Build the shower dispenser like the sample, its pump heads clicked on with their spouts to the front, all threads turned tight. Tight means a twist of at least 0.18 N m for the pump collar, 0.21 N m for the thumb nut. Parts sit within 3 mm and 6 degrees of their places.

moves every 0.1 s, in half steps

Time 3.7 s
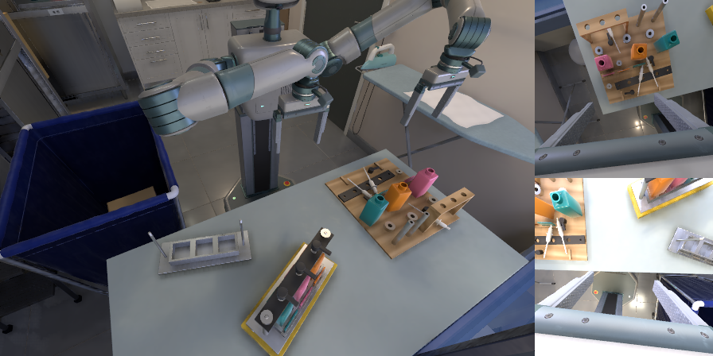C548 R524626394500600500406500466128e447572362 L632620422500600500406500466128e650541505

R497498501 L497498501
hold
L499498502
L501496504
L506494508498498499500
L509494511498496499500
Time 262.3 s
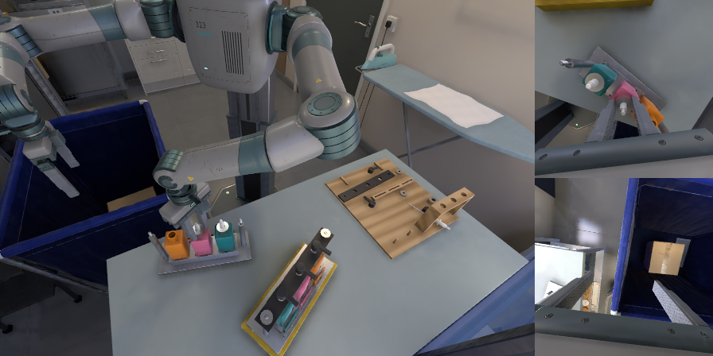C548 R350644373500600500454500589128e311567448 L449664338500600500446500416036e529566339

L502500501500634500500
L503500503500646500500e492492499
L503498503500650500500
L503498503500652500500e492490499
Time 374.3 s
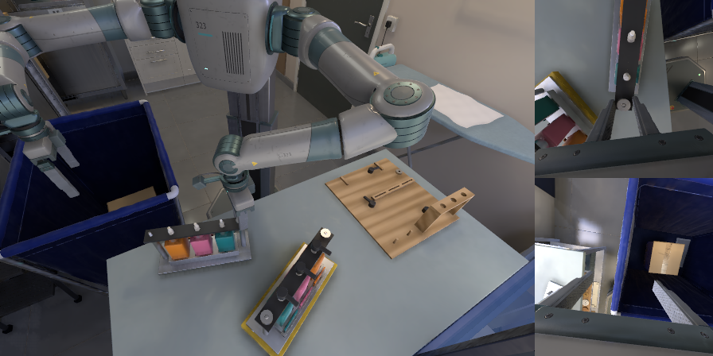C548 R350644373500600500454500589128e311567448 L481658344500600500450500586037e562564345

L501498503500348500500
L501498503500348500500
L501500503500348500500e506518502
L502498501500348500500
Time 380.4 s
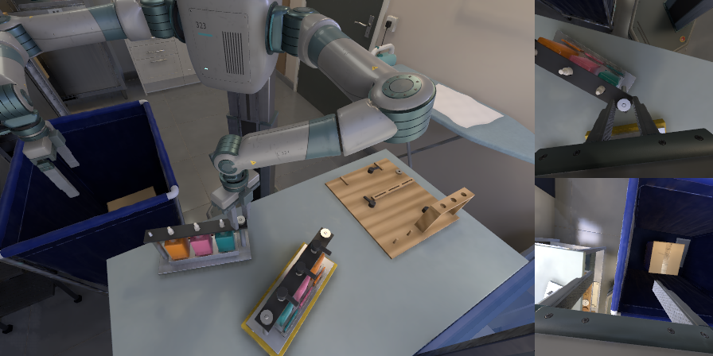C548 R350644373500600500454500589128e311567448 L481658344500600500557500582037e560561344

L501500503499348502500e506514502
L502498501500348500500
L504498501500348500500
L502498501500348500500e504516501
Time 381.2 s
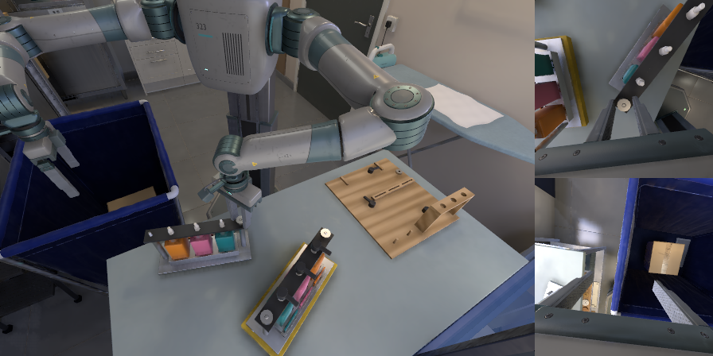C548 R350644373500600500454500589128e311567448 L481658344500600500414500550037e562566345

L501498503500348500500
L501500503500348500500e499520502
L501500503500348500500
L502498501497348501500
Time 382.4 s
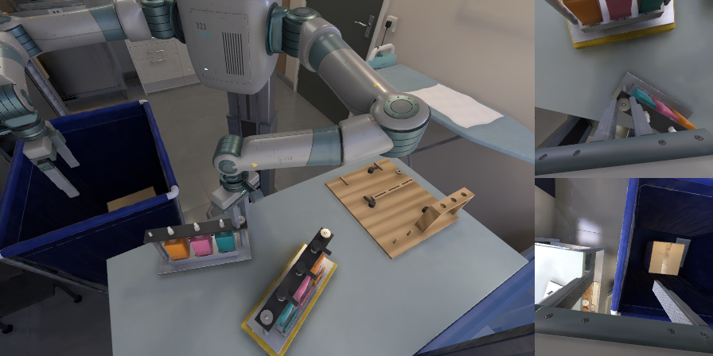C548 R350644373500600500454500589128e311567448 L481658344500600500429500430026e563570346

L502498501500646500500e493480496
L502498501500650500500
L502498501500650500500
L502498501500650500500e495478496
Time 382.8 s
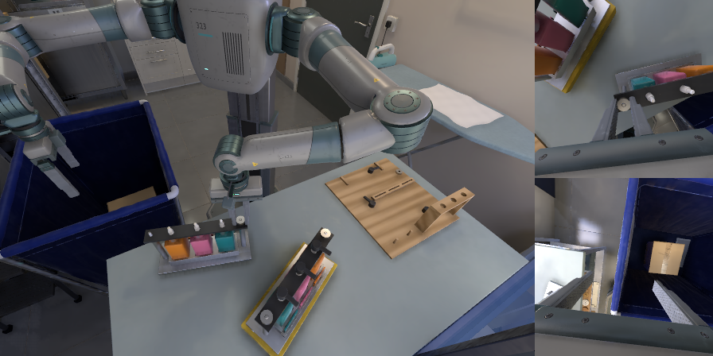C548 R350644373500600500454500589128e311567448 L481658344500600500400500502025e563568345

L502498501500652500500
L502498501500652500500
L501498503500652500500
L501498503500652500500e487482496
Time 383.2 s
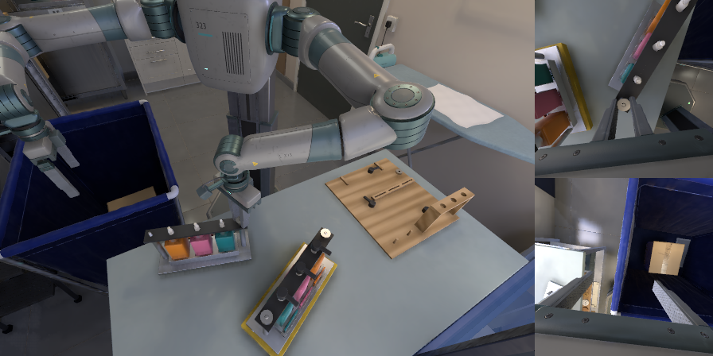C548 R350644373500600500454500589128e311567448 L481658344500600500434500575025e562565345

L501498503500652500500
L501498503500652500500
L501498503500652500500
L501498503500652500500e487484494
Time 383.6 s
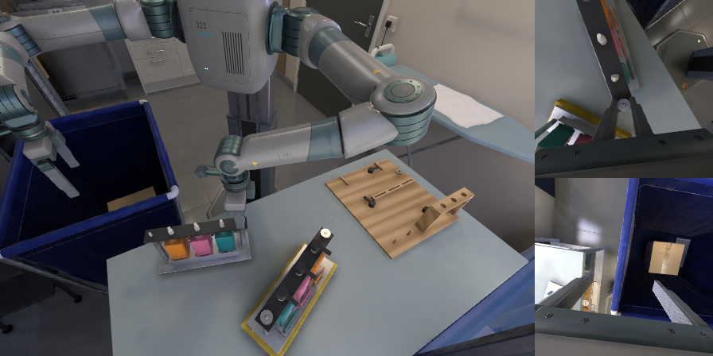C548 R350644373500600500454500589128e311567448 L481658344500600500510500599025e561562345

L501500503500652500500
L501500503500652500500
L501500503500650500500e489484496
L501500503500650500500
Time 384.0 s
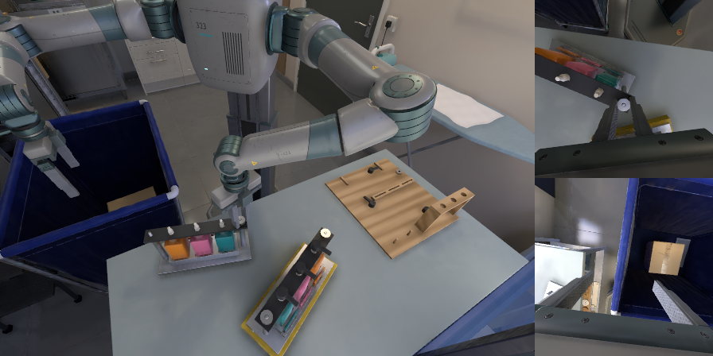C548 R350644373500600500454500589128e311567448 L481658344500600500580500560025e560560344

L501500503500652500500
L501500503500652500500
L501500503500652500500e490482497
L501500503500652500500
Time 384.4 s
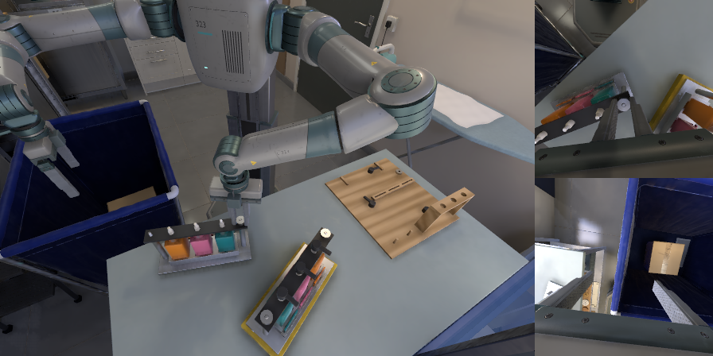C548 R350644373500600500454500589128e311566448 L481658344500600500598500482025e559557344

L501500503500652500500
L501500503500652500500
L501500503500646500500e490484497
L503500503500618500500
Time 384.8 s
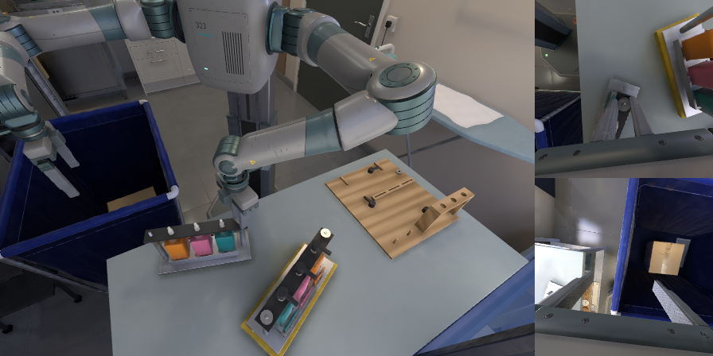C548 R350644373500600500454500589128e311567448 L481658344500600500562500421025e558555344

L503500503500586500500
L503498503500550500500
hold
hold
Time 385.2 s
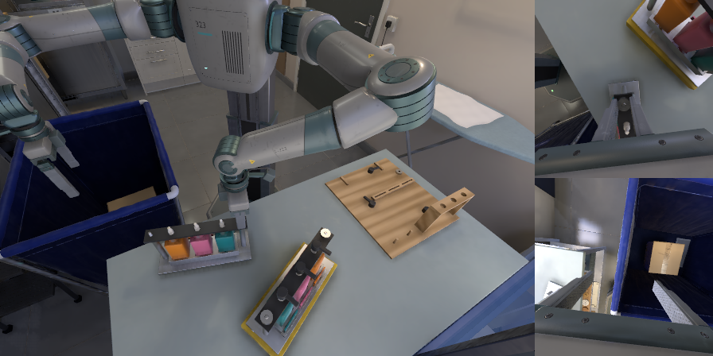C548 R350644373500600500454500589128e311566448 L481658344500600500519500402025e557553343

hold
hold
hold
L503498503500486500512
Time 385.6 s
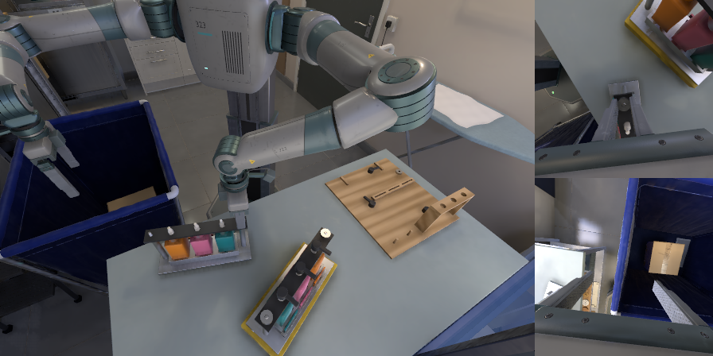C548 R350644373500600500454500589128e311566448 L481658344500600500518500402025e557553343

L503498503500466500500
L503498503500430500500
L502498501500394500500
L500500500500368500500e500516500
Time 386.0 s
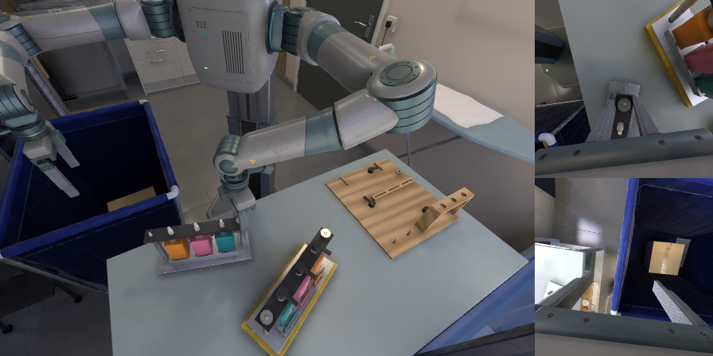C548 R350644373500600500454500589128e311566448 L481658344500600500546500411037e558554344

L502500501500356500500
L502500501500352500500
L501496503498350499500e500514500
L501498503498350499500
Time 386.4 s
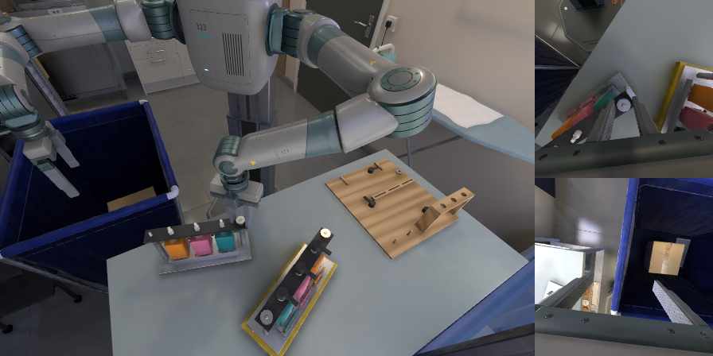C548 R350644373500600500454500589128e311567448 L481659344500600500598500480037e559557344

L501498503498350499500
L502498501500350500500e500514500
L500498500499350502500
L502500501500350500500
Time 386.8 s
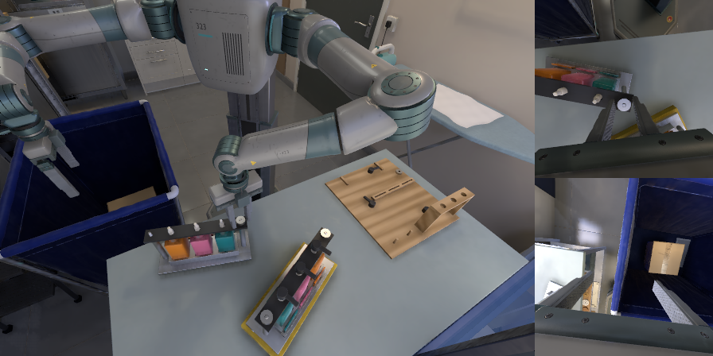C548 R350644373500600500454500589128e311567448 L481658344500600500581500558037e560559344

L501500503500350500500
L501498503500350500500e502516501
L501500503500350500500
L501498503498350499500
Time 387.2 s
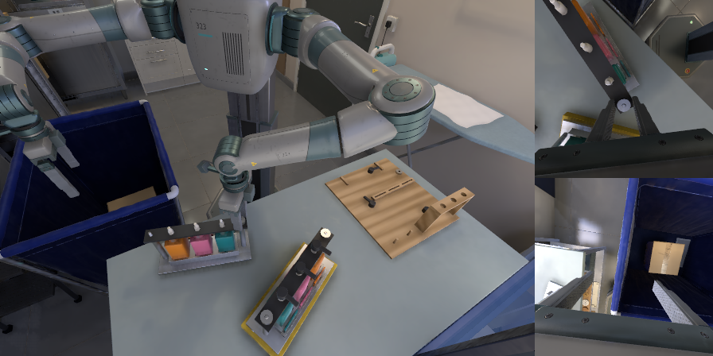C548 R350644373500600500454500589128e311567448 L481659344500600500513500599037e561562344

L503498503498350499500e504516501
L503498503500350500500
L502498501499350502500
L502500501500350500500e504514501
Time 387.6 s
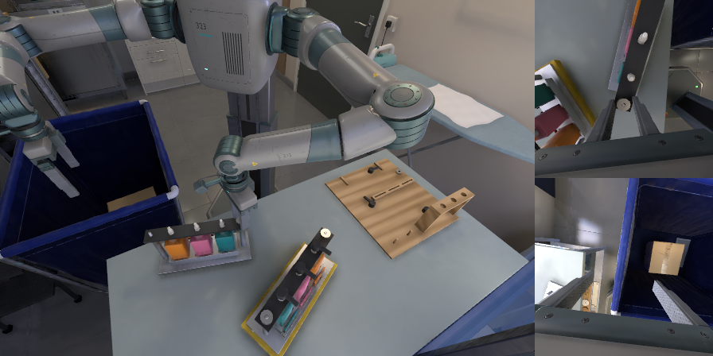C548 R350644373500600500454500589128e311567448 L481658344500600500437500577037e562565345

L502500501500350500500
L501500503500350500500
L501500503500350500500
L501498503500350500500e499520502
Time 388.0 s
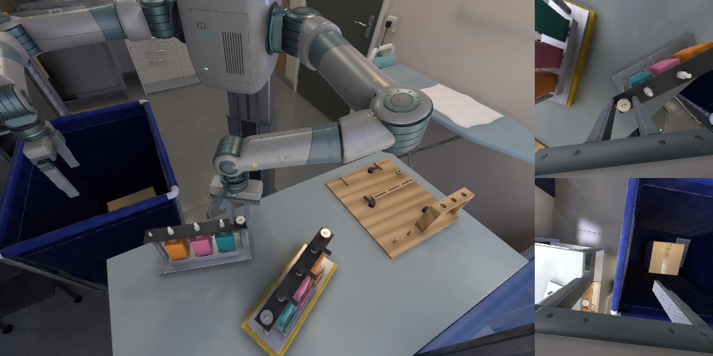C548 R350644373500600500454500589128e311567448 L481659344500600500401500517037e563567345

L501498503500350500500
L501498503498350499500
L502498501498354499500e499518502
L501498503498378499500
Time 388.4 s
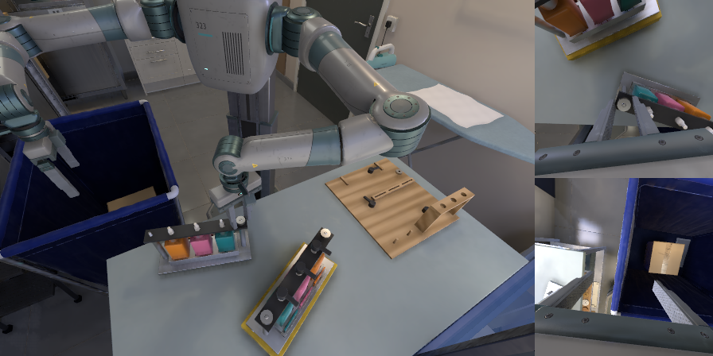C548 R350644373500600500454500589128e311567448 L481659344501600500426501433037e563570346

L502498501499410502500
L501498503499446502500
hold
hold
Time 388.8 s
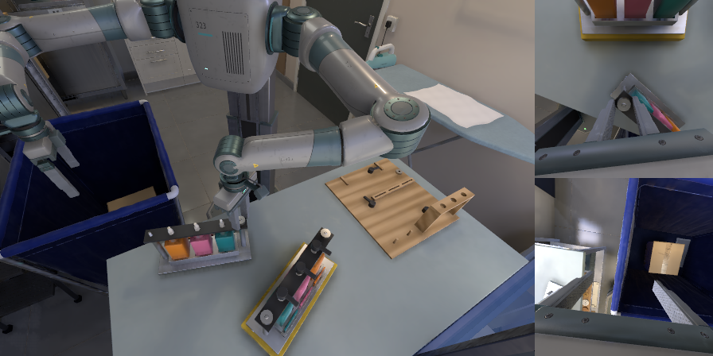C548 R350644373500600500454500589128e311567448 L481658344500600500450500413037e564572346

L501500503500496500500
hold
hold
L502498501500520500484
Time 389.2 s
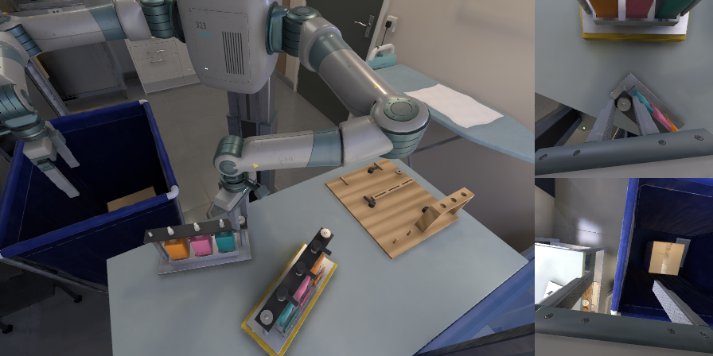C548 R350644373500600500454500589128e311567448 L481659344500600500451500413037e564572346

L502498501500542500500e497490497
L502498501500578500500
L501498503500608500500
L501498503500630500500e493484496
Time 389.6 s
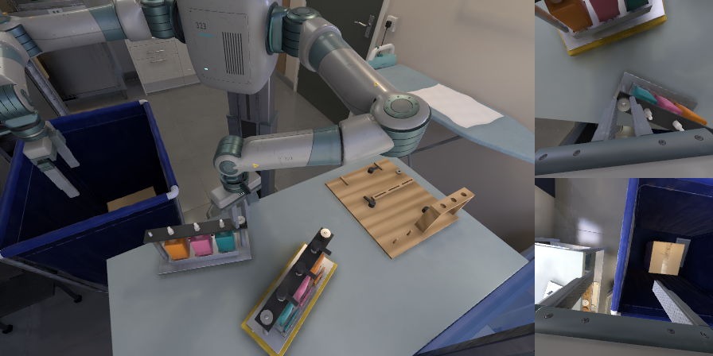C548 R350644373500600500454500589128e311567448 L481659344500600500419500441025e563570346

L501498503500640500495
L501498503500644500500e491480495
L502498501500644500500
L502498501500644500500
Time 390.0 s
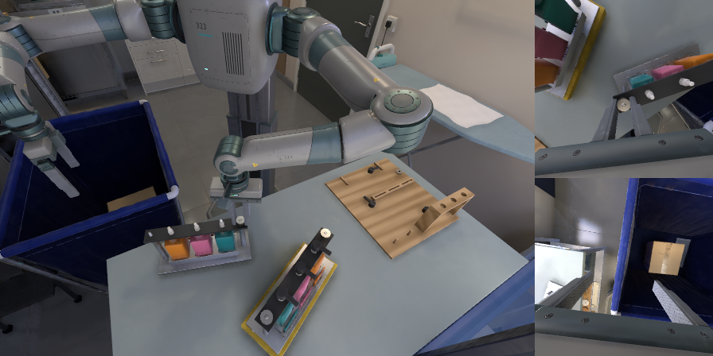C548 R350644373500600500454500589128e311567448 L481659344500600500401500514025e563568345

L502498501500646500500e493480496
L501498503500646500500
L501498503500646500500
L501498503500644500500e489484496
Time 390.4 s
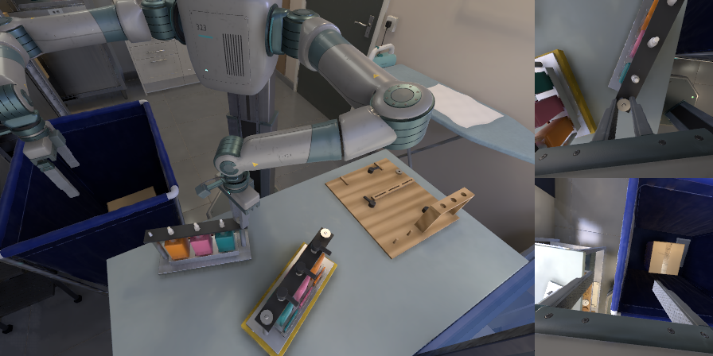C548 R350644373500600500454500589128e311567448 L481659344500600500433500574025e562565345

L501498503500644500500
L501498503500646500500
L501498503500644500500e489486496
L501498503500632500500
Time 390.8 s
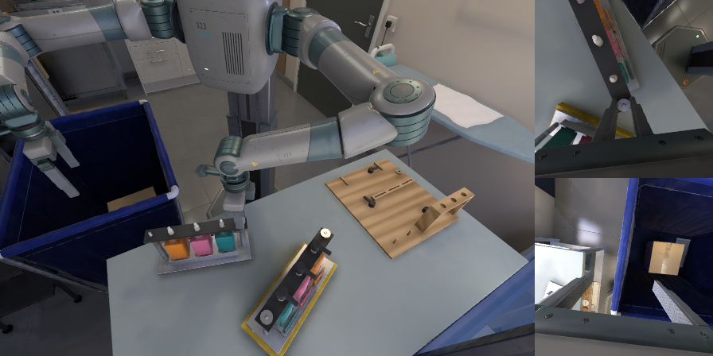C548 R350644373500600500454500589128e311567448 L481659344500600500515500599025e561563345

L501498503500616500500
L501498503500594500500
L501498503500578500500e491490495
L501498503500566500500
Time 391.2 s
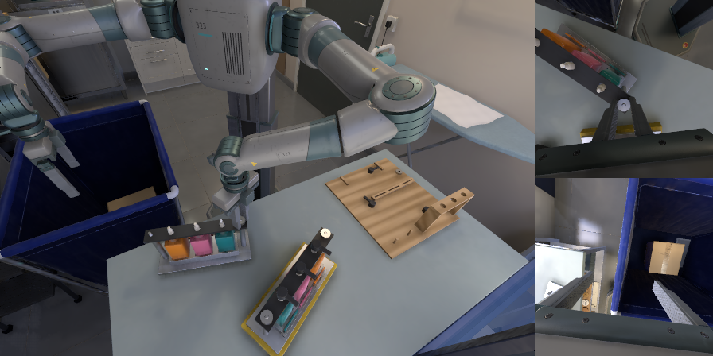C548 R350644373500600500454500589128e311567448 L481659344500600500562500579025e561561344

L501498503500560500500
L501498503500548500500
L501498503500536500500
L501498503500494500500
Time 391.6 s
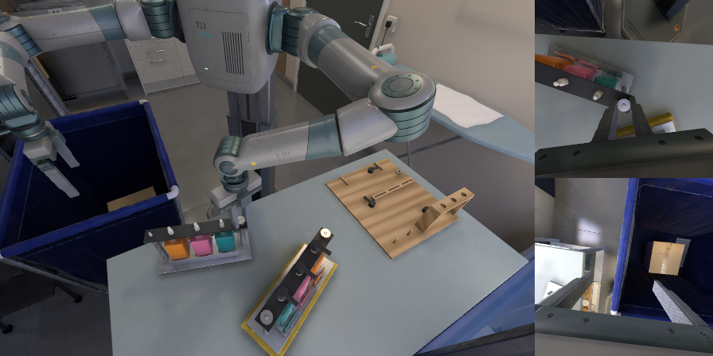C548 R350644373500600500454500589128e311567448 L481659344500600500579500562025e560560344

hold
hold
hold
hold
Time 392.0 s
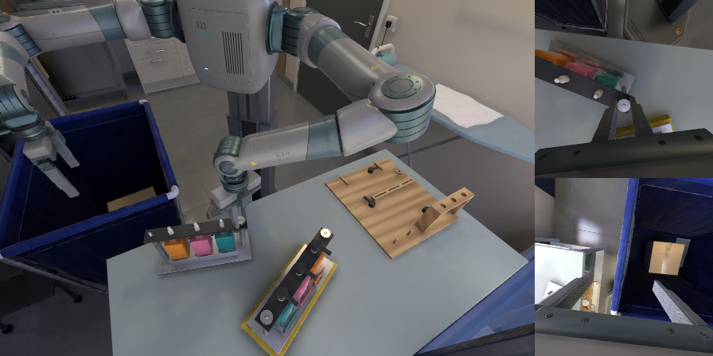C548 R350644373500600500454500589128e311567448 L481659344500600500575500567025e560560344

L502498501500496500514
hold
hold
hold
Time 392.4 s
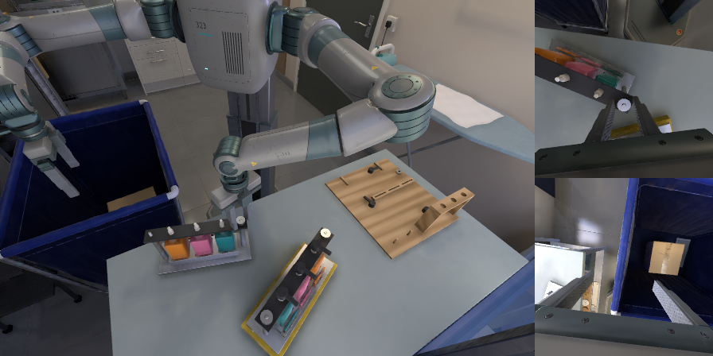C548 R350644373500600500454500589128e311567448 L481659344500600500574500568039e560560344

hold
hold
L504474501
L512448502500498500500
L540426500500494500500
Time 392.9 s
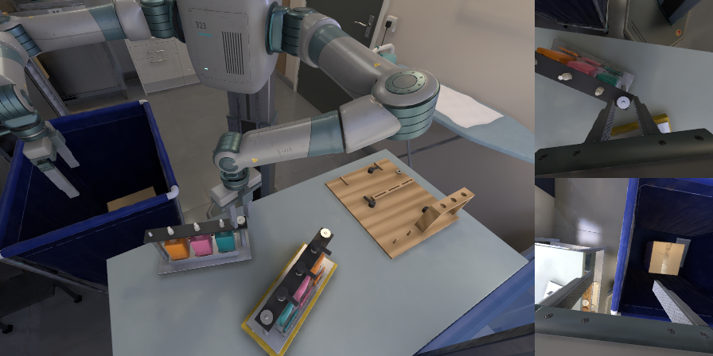C548 R350644372500600500454500589128e311567448 L482654344500600500573500568039e561559344

L574418499500490500510e577450534
L608428498500488500500
L630442496500486500500
L642454498500484500500
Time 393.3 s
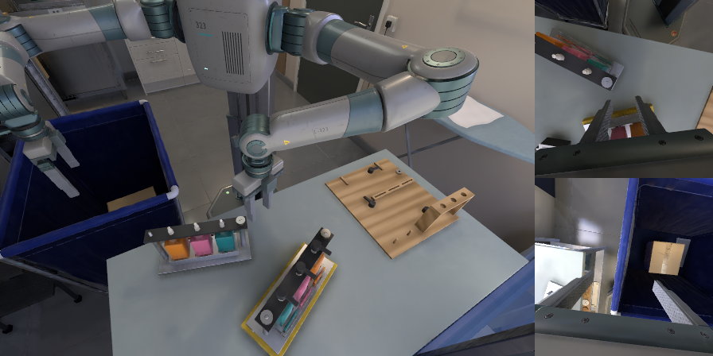C548 R350644373500600500454500589128e311567448 L498644343500600500569500573049e576552351

L644458497500484500500
L645462499500482500500e626494596
L645464501500482500500
L645474506501482498500
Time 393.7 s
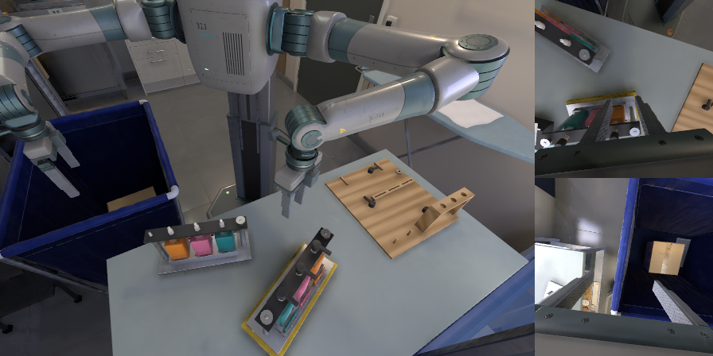C548 R350644373500600500454500589128e311567448 L521638342499600500561501579049e598551367

L646482510501482498500
L647492519501482498500
L647502525501480498500
L642516534501480498500
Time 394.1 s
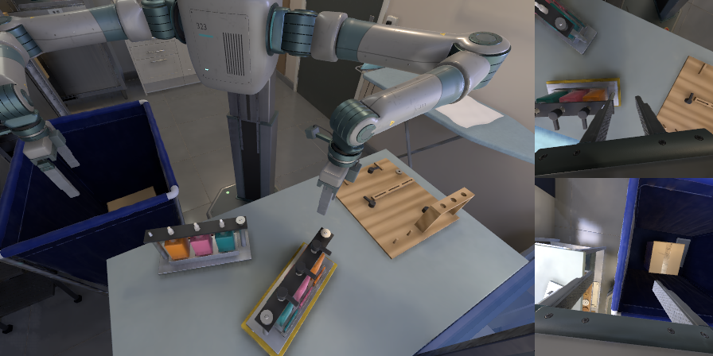C548 R350644373500600500454500589128e311567448 L544637344499600500553500585049e615556386

L638530541500480500500
L634542546501480498500
L633550550501480498500
L630552553499480497500
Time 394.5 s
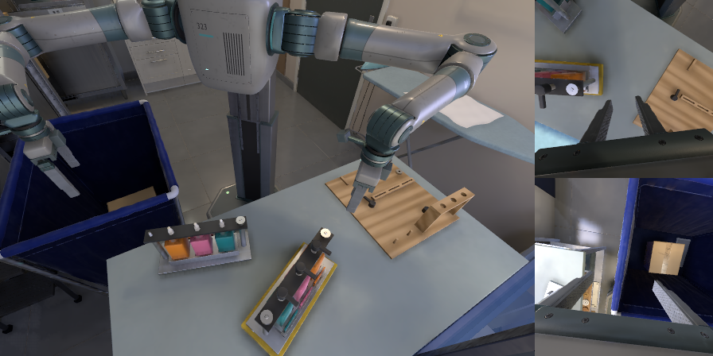C548 R350644373500600500454500589128e311567448 L565643351499600500543500590049e626563407

L626554558499482497500
L624554564498482499500
L620556569500482500500e523528628
L616556576500480500500e516530630
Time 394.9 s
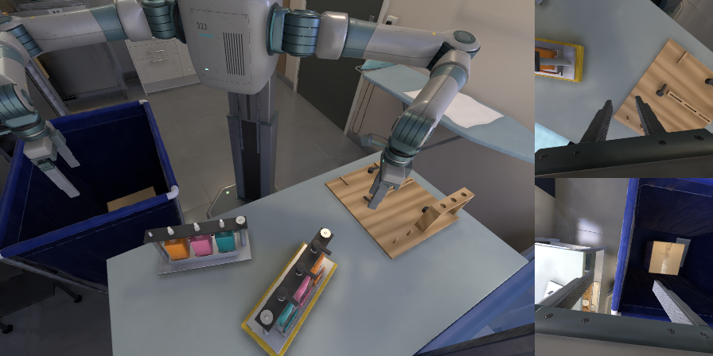C548 R350644373500600500454500589128e311567447 L585652361499600500534500594049e632567428

L612554581501480498500e509530625
L609554584501480498500
L608554588501482498500
L607554590500482500500e494514616
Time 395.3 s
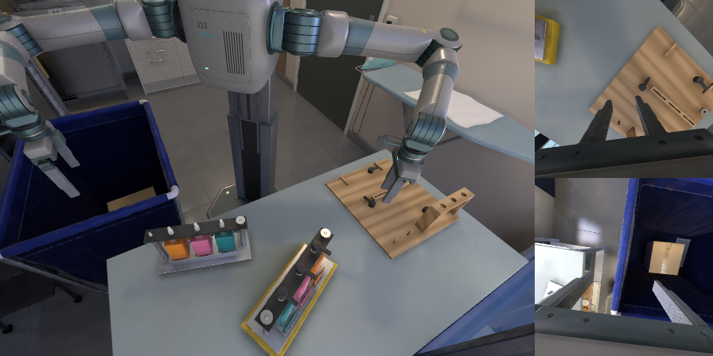C548 R350644373500600500454500589128e311567447 L600660372499600500525500597049e633571448

L604554593498482499500e488512612
L601554596498480499500e485512611
L595552601501480498500e481512601
L591552608501482498500e478508600
